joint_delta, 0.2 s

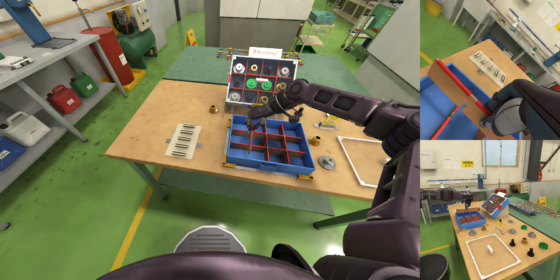R joints 94 53 -105 86 127 -55 -61, 515 -175 107, 0 3 -100, 18 98 4, 0, tips 13 35 104, 19 46 105, 6 45 105, -8 36 47, -18 35 43. Torso joints 634. Base. Head 0 52. Camera 126 -2 529, 62 0 -79, 0 -100 0

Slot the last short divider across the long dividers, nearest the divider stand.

R493501506497506498482500t506540471i496478487m497478485r500499501l500500500 E500499
